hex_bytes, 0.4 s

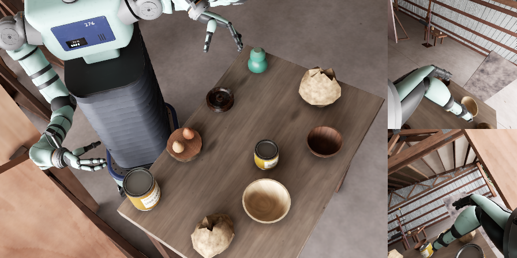R -433 1038 604, 93 11 36, 38 -33 -87, 81, tips 13 -10 103, 18 89 104, 3 90 105. L -36 851 807, 4 50 -87, -95 -24 -19, 81, tips 13 10 103, 18 -89 104, 3 -89 105. Camera 1318, -12 84 53, 99 14 0

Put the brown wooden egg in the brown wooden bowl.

8008008008008008000008008008008008008008008008007B67E18BB82A7EE808000800800800800800800800800800
